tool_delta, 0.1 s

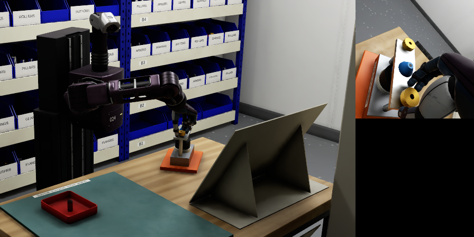R 37 631 1785, 0 100 0, 58 0 82, 30, tips 12 18 104, 20 61 106, 6 61 105, -9 34 56, -18 33 50. Base. Camera 759, 1 31 95, 100 -4 0

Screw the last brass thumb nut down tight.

R500500500500500500491t500505500i500494500m500496500r500500500l500500500 B500500500
